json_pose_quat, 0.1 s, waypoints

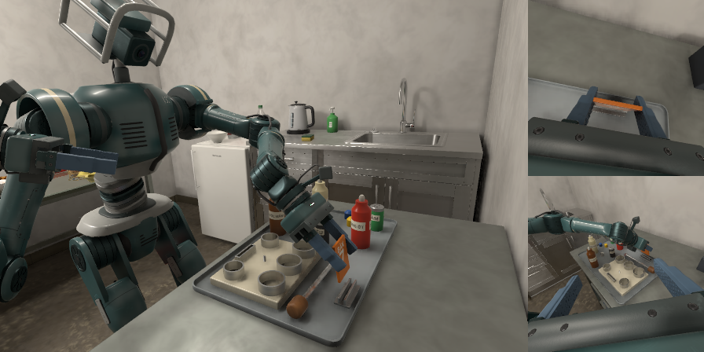R 350 -266 290, 54 79 -29, 84 -54 7, 110. L 674 -45 88, 74 -1 -67, 0 -100 0, 56. Base. Camera 832 -538 390, -53 80 -27, 84 54 -6
{"right": {"position": [0.350, -0.266, 0.290], "rotation": [0.259, -0.695, -0.403, -0.536], "gripper": 0.110}, "left": {"position": [0.674, -0.045, 0.088], "rotation": [0.002, 0.915, -0.002, 0.403], "gripper": 0.056}, "base": [0.000, 0.000, 0.000]}

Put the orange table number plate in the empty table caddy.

{"right": {"position": [0.351, -0.265, 0.291]}, "left": {"position": [0.584, -0.042, 0.105], "gripper": 0.053}}
